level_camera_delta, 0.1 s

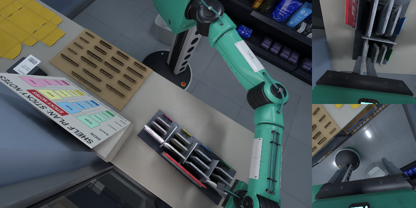R -342 455 998, 0 100 0, -51 0 86, 110. L 335 671 -150, 0 100 0, 64 0 77, 16. Base. Camera 795, 7 94 32, 100 -8 0

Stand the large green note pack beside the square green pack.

R500500500500500500500 L500475501500500500500 B500500500
